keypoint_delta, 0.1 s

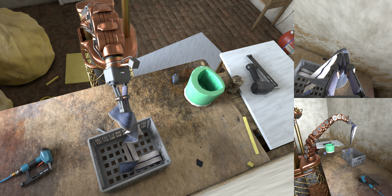R -47 541 272, 23 46 -86, -72 -51 -47, 2. Camera 1236, 4 87 50, 100 -4 0

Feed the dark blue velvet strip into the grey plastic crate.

R500500500497498498503502502
